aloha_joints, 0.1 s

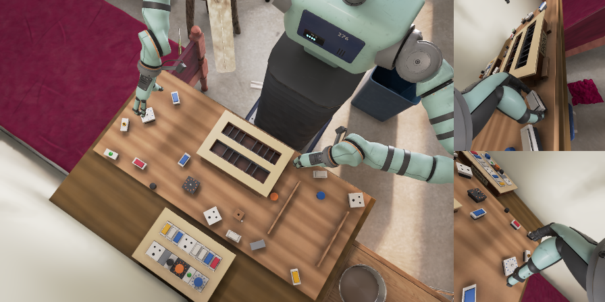R joints -39 137 29 107 96 -32 60, 508 -351 174, 0 0 -100, 100 0 0, 81, tips 13 -10 103, 18 89 104, 3 90 105. L joints 58 73 -70 134 64 -55 52, 380 145 47, 0 1 -100, -66 75 0, 26, tips 13 -12 104, 13 -65 105, 5 -36 61. Torso joints 255. Base. Camera 708 57 1107, -20 -13 -97, -55 83 0
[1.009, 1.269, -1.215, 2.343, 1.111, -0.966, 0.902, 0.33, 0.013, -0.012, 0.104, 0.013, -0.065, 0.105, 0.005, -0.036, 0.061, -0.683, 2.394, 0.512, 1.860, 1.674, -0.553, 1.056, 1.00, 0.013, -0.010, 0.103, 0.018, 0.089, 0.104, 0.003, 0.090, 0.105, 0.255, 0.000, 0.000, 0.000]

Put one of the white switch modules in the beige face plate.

[1.041, 1.286, -1.205, 2.361, 1.158, -0.982, 0.907, 0.13, 0.013, -0.024, 0.103, 0.014, -0.054, 0.104, 0.005, -0.036, 0.058, -0.683, 2.393, 0.511, 1.860, 1.674, -0.553, 1.056, 1.00, 0.013, -0.010, 0.103, 0.018, 0.089, 0.104, 0.003, 0.090, 0.105, 0.255, 0.000, 0.000, 0.000]
